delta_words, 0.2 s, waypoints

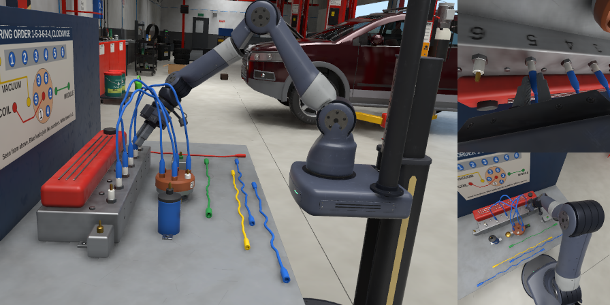R -266 344 1287, -51 79 -33, 55 0 -84, 14. Base. Camera 1293, 2 27 96, 100 -6 0

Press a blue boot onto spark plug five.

R up 2 tipaway 0 close 14
